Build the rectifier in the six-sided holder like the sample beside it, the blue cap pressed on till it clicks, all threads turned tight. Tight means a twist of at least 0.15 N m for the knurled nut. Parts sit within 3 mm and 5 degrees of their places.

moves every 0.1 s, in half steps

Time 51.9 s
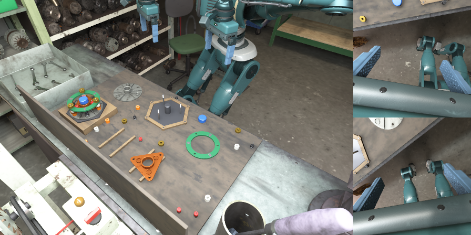C545 R470605478500600499453500588110e450564550 L535603433501600501454500589110e607548412

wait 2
L501500498500498500500
L501502496500496500500
L502502493501494502500e509508501
L504504493503492503500e513512502
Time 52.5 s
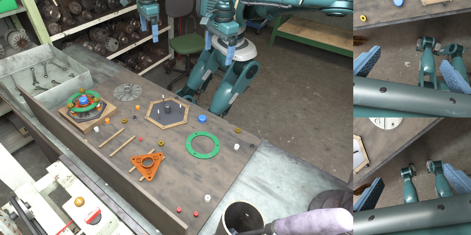C545 R470605478500600499453500588110e450564550 L535603432500600501451499587110e608548412

L505504490503488503500
L505506490502486501500
L505508488503486503500
L505510488503484503500
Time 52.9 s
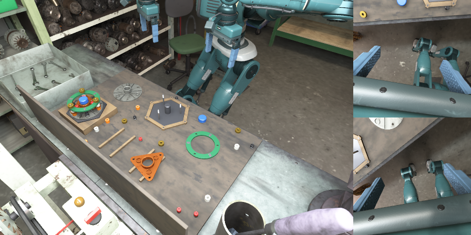C545 R470605478500600499453501588110e450563550 L536604430498600503444496582110e611553412

L505512488505482503500
L505512488505484503500e515528500
L501514489506484505500e511538496
L500516492506484505500e507540496
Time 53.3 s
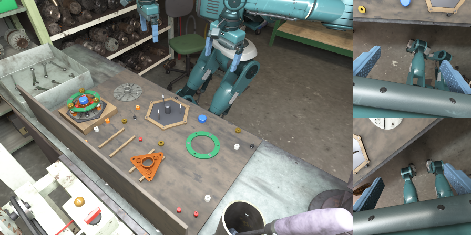C545 R470605479500600499453501588110e450564550 L537607427494600507434491575110e614559412

L496518495507484502500e502538493
L493520498507484502500e495540491
L491520499506486500500e493534490
L489518499504488501500e488532489
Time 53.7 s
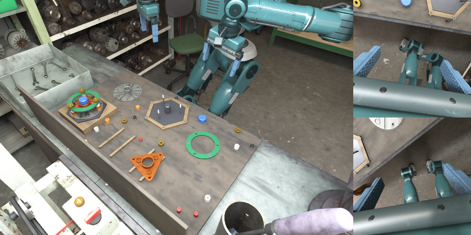C545 R470605478500600499453501588110e450563550 L535611426492599511426487566110e614567410

L486518502504490501500e486532488
L484518503504492499500e481526487
L484516503501492498500e476522484
L482514503501492498500e475518487
